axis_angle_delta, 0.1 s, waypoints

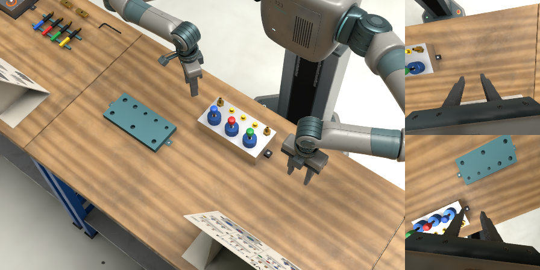R 444 -181 172, -1 1 -100, -53 -85 0, 47. L 501 290 163, 0 0 -100, 0 100 0, 48. Base. Camera 1227 568 1701, -37 -34 -86, -62 78 -4

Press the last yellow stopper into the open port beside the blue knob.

right position: 0.7 -0.7 -0.9; rotation: -0.64 -0.75 -0.15 0.5
left position: 0.0 0.0 0.0; rotation: -0.93 0.34 0.16 0.2
base: 0.1 0.0 0.0
